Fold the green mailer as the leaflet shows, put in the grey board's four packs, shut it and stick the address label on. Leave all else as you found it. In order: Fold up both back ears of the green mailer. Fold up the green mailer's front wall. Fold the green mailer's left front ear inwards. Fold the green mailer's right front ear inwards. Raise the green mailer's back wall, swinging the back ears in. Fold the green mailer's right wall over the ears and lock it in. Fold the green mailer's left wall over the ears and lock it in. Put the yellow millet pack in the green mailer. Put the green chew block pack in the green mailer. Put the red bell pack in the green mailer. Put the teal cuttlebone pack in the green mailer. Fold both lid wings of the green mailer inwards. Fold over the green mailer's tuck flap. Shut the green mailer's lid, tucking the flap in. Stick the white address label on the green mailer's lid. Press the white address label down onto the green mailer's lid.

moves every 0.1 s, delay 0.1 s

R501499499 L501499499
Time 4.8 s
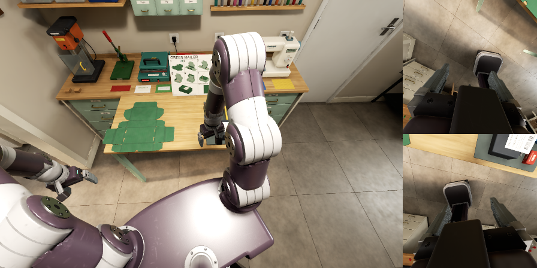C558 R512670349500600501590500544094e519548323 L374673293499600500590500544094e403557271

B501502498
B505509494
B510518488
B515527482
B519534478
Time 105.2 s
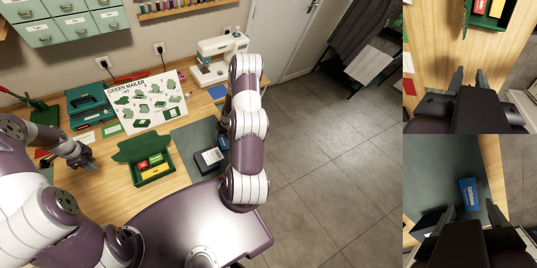C558 R532702371500600500596500528072e532578353 L380667314500600500544500410032e409557281

R499536499
R499522499501501500470
R500509499
R500502498
hold
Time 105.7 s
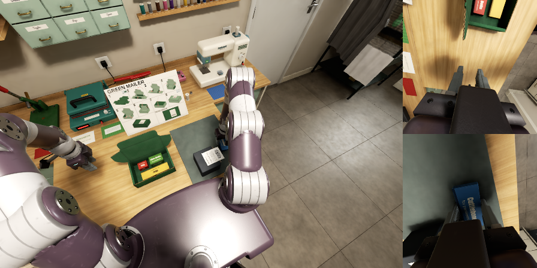C558 R532713371500600500596500527048e532588356 L380667314500600500544500410032e409557280

R500497499500499500500
R500484499500493500493
R500468499500487500500
R498452498500480500504
R492446496500475500500
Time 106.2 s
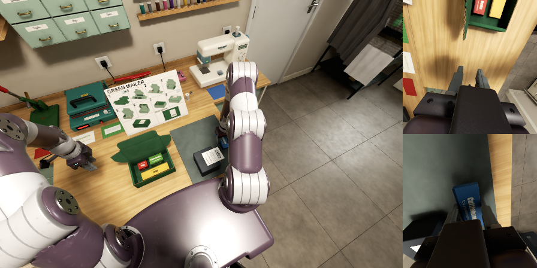C558 R532701371500600501590499544048e531577352 L380667314500600500544500410032e409557280

R474460486499472500500
R456479478499471500500
R447492474499472500500
R444497472499473501500
R444499471500474501500
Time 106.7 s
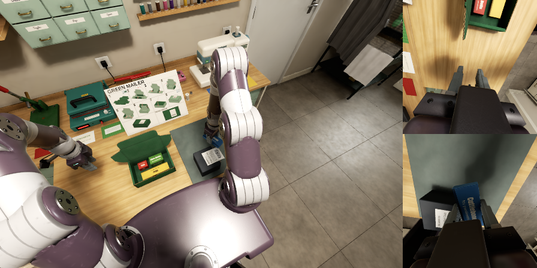C558 R513690362501600500561499579048e519566345 L380667314500600500544500410032e410557280

R445500471500474501500
R445500471499474501500
R443500471499474501500
R443502473500476501500
R443504474500478501500
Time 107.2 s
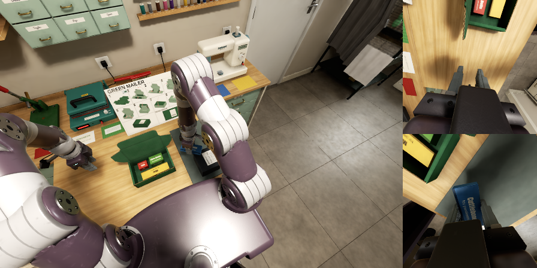C558 R480691346501600501514499599048e490566331 L380667314500600500544500410032e410557281

R444506473499480501500
R444507473499480501500
R444507474500481501500
R443507474500481501500
R443507474499480501500
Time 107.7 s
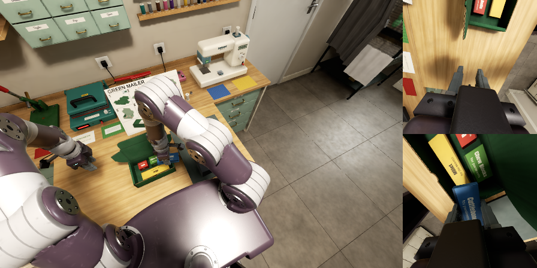C558 R453694333501600501481499598048e475571320 L380667314500600500544500410032e410557281

R446506475499481502500
R457505479499485502500
R471503486500490501500
R486501493500495501500
hold
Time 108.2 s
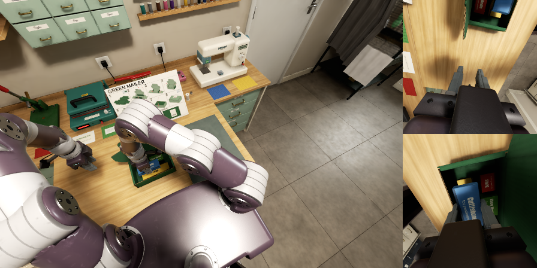C558 R431697323501600500456500590048e464580309 L381667315500600500544500410032e410557281

hold
hold
hold
hold
R501507499
R501515499
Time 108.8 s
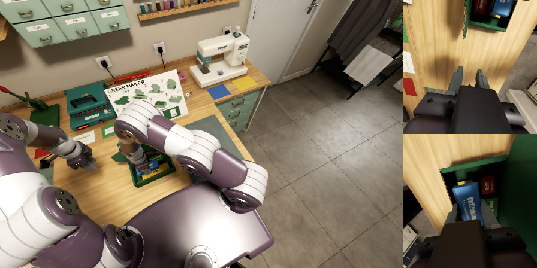C558 R431698323500600500456500590048e463581309 L380667314500600500544500410032e410557281

R501523499
R502525500
R502519500
R501510500500500501510
R501504499500500500506
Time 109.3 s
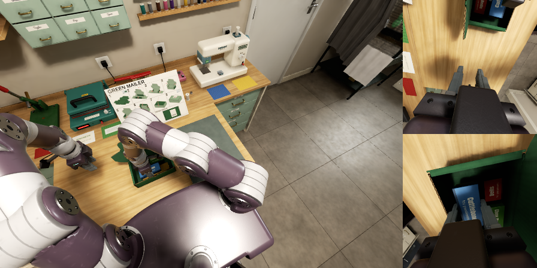C558 R431709323500600500456500590058e461590310 L380668314500600500544500410032e410557281

hold
hold
R501496500
R501479500500500501500
R503461500499500502476
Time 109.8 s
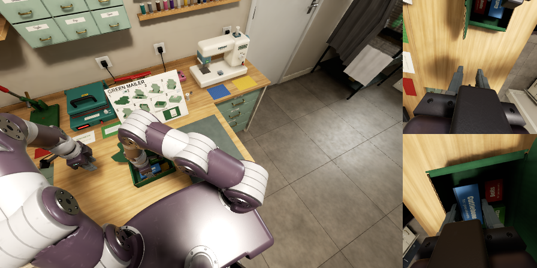C558 R431708323500600500456500590054e460590310 L380668314500600500544500410032e410557281

R512449505499500503500
R523446512499500503500 L503499500500500500497
R537454521498500502500 L508499506501500499500
R548463528498500502500 L514499513502500497500
R550468534498500502500 L520498518502500495500
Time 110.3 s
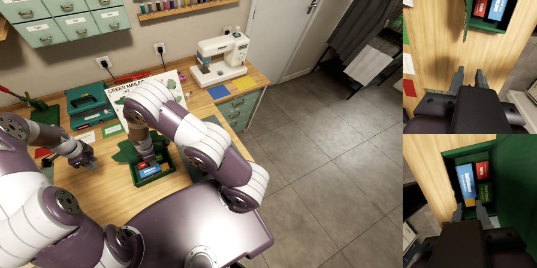C558 R442683330495600498456499590030e473567312 L382668317502600501544500410029e410557282

R544470538498500502500 L523498519503500494500
R526473547497500504500 L523499520504500493500
R509477553497500506500 L522499520503500493500
R499483546498500505500 L519499517503500494500
R496490532499500503500 L513499512502500496500
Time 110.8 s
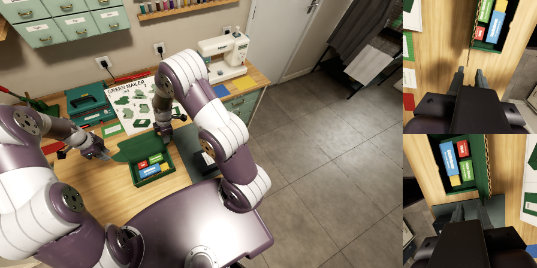C558 R455668355486599493455500590030e492558325 L394667328514599506544500410029e413559286

R498495515 L508499505
R500497504 L503498500501500499500
hold
hold
R506502487499516497500
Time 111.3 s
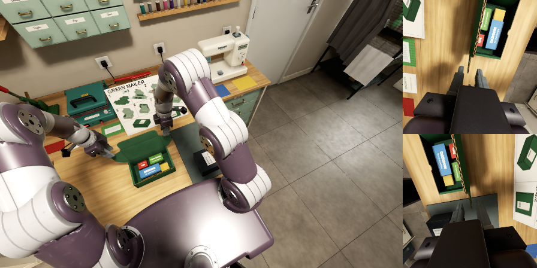C558 R455667360485599493456500590030e493559327 L396667329516599507544500410029e413559287

R511505474497534494489 L501500500
R513508465497546493500
R513513462497553491500
R509523467498557491500
R504534474499557492500
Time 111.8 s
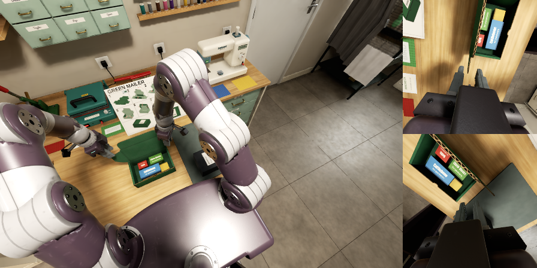C558 R460674344493600498538505593019e488557321 L396667330516598507544500410029e413560287

R500543480500554494500
R499547485501548495500
R500542491501532497500
R501533496500516499500
R501519499
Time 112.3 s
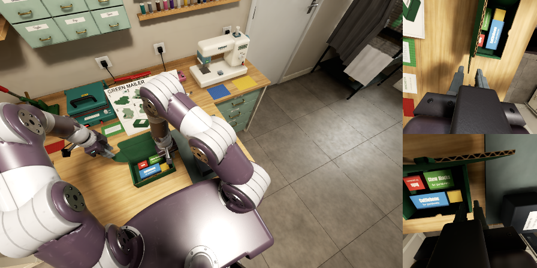C558 R460697337501600500589499546019e477573323 L396667329516598507544500410029e414559287

hold
R501499500501500501500
hold
hold
hold
